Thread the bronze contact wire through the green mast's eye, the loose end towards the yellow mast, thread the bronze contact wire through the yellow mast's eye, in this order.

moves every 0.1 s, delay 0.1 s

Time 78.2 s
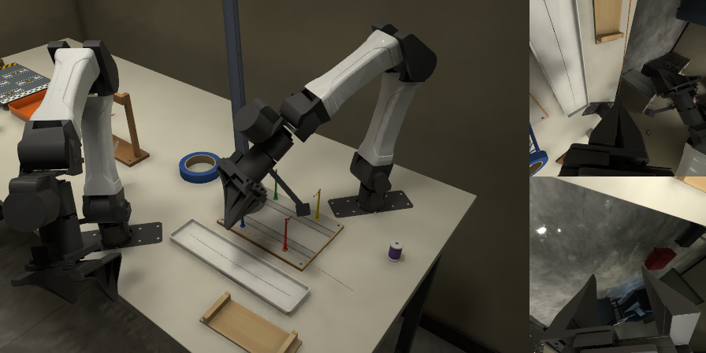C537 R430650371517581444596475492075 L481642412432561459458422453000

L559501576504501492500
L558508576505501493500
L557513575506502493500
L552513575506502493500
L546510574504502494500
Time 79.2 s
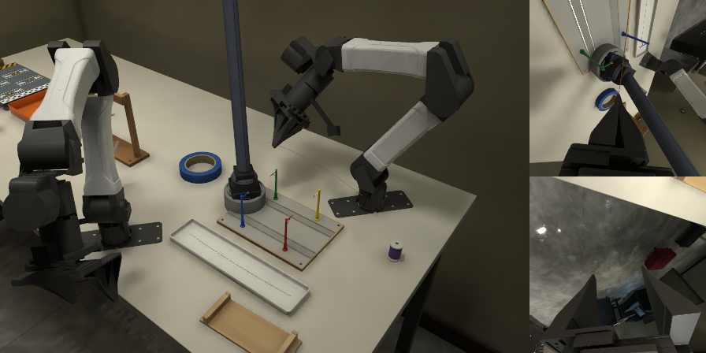C537 R430650371517581444596475492075 L501638477431569480440429462000

L458497560493491497500
L450508557496492495500
L445518553499493492500
L441526547502494490500
L438532543504495489500
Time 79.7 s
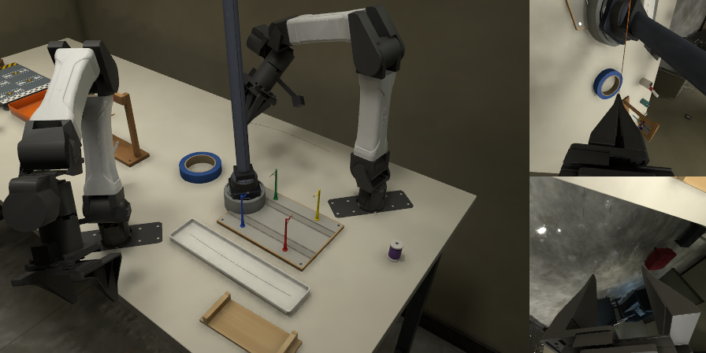C537 R430650371517581444596475492075 L482639501437572470439430462000

L439537536507496488500
L442539530510497488500
L449538522511499489500
L458533516511500491500
L469527512510502493500
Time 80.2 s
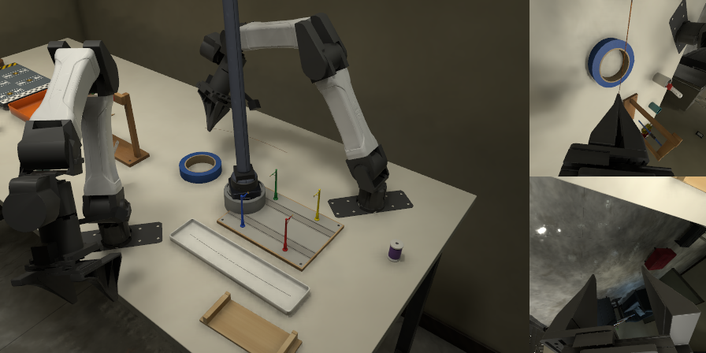C537 R430650371517581444596475492075 L458651513446580473436441452000

L477520510509502495500
L486513508
L492508507505502499500
L496504506
hold
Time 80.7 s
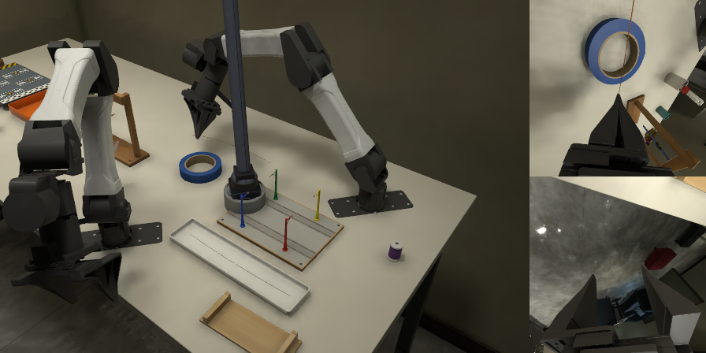C537 R430650371517581444596475492075 L451656515450584480433448447000

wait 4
L497501500
L496500497501501501500
L495500495502501502500
L494500493
L492498493503501503500
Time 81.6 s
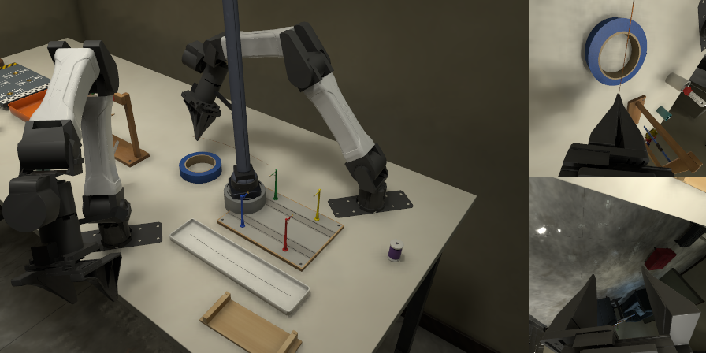C537 R430650371517581444596475492075 L450657514450584481433448447000

L491498494
L492497495503502503500
L492497496503502503500
hold
L494497499
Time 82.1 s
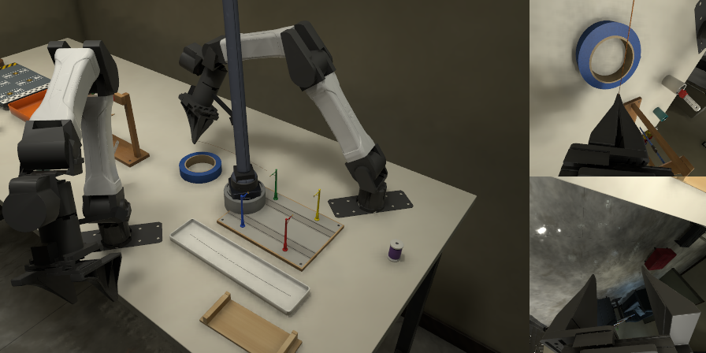C537 R430650371517581444596475492075 L448657511448584482435447446000

hold
hold
L498498502502501501500
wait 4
L500498502
L501498501
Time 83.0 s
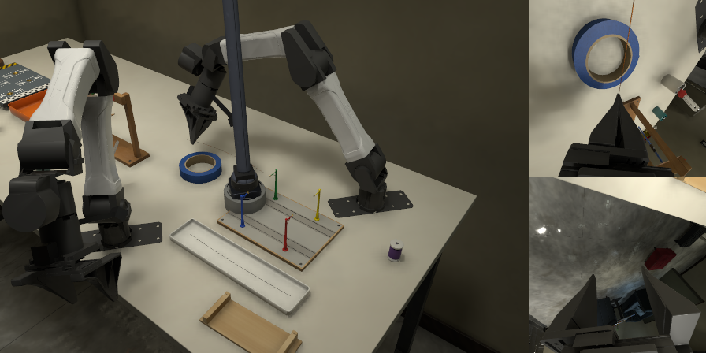C537 R430650371517581444596475492075 L448657510447583483435447445000

L503498500
L503498500502501501500
L503498501
hold
L500498502
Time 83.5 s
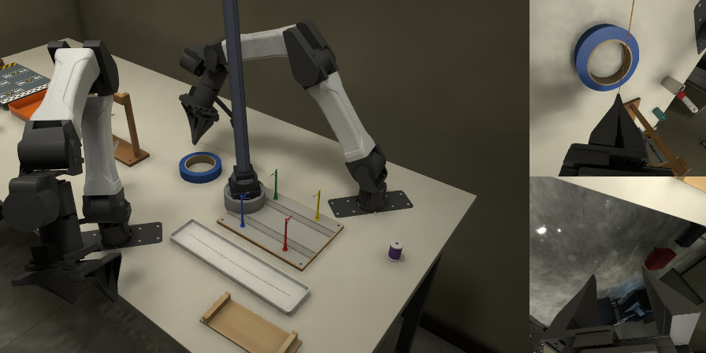C537 R430650371517581444596475492075 L449657509447583483435447445000

hold
hold
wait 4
L499498501
L500498500502500501500
L501497499
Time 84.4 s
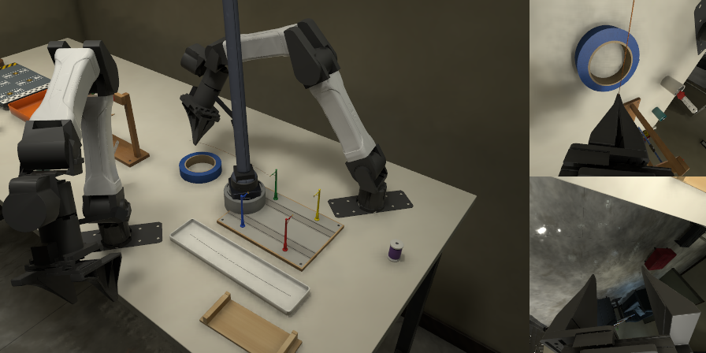C537 R430650371517581444596475492075 L449657509447583483435447445000

L502497500
L502497500
L501498500
L501498500
L501498500
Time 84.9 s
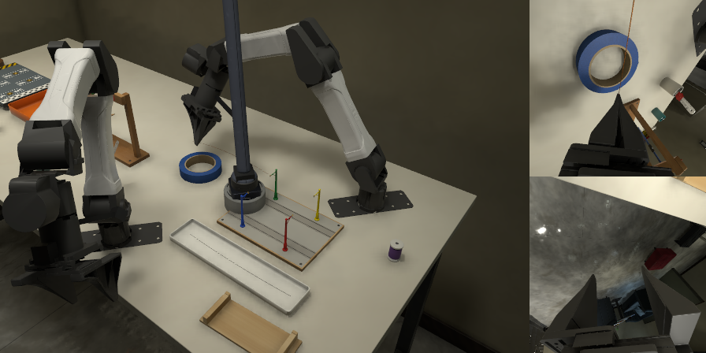C537 R430650371517581444596475492075 L451657508447583483435448445000

hold
hold
hold
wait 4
L501498499501501501500
L503498495
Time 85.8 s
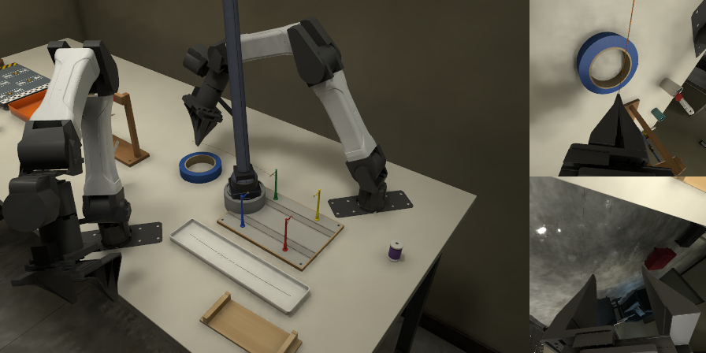C537 R430650371517581444596475492075 L451657508447583483435448445000

L507498490
L509498487
L511498486501501501500
L511499486
L511499486
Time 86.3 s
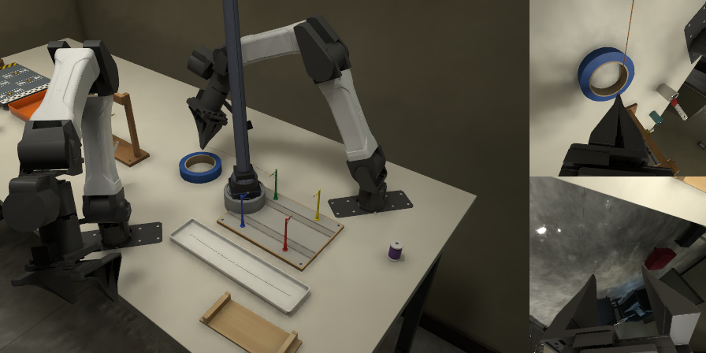C537 R430650371517581444596475492075 L455657503447583483435448445000

L511499487
L509498489502501502500
L507498491
L504498494
L502498496501501501500
